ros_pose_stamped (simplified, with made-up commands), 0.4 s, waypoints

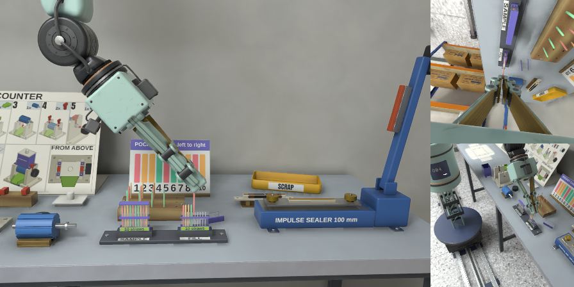R 726 354 126, 67 -1 -75, 1 100 -1, 3. Camera 698 -339 332, 10 98 -19, 100 -9 3
pose: {position: {x: 0.7259, y: 0.3538, z: 0.1261}, orientation: {x: 0.002, y: 0.934, z: -0.007, w: 0.356}}
gripper: {position: 0.0031}

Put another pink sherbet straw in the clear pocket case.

pose: {position: {x: 0.7253, y: 0.3537, z: 0.0910}, orientation: {x: 0.001, y: 0.934, z: -0.007, w: 0.356}}
gripper: {position: 0.0045}
